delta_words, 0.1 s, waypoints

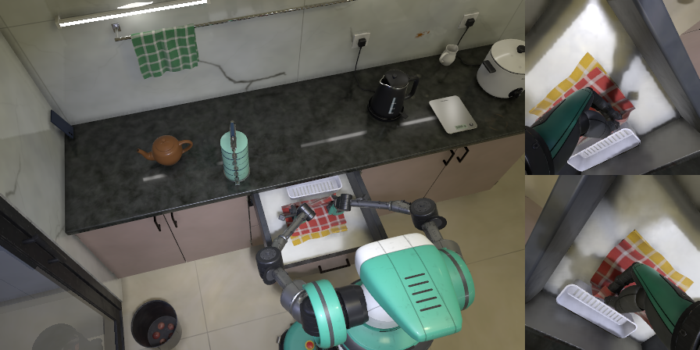R 325 1753 934, -22 49 84, 13 87 -48, 0, tips 15 38 125, 21 50 125, 8 50 127, -10 43 56, -22 42 51. L 129 1753 884, -22 49 85, -12 -87 47, 0, tips 15 -41 124, 25 -48 125, 6 -47 124, -10 -43 56, -22 -42 51. Base. Camera 2518, -1 85 52, 100 1 0

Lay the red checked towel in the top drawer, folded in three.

R right 3 down 5 near 11 tipaway 2 tipleft 1t503533484i499487494m497483489r499500500l501500501 L right 3 down 5 near 11 tipaway 2 tipleft 1t504471486i493513494m498512493r500500500l501500500 B499500500
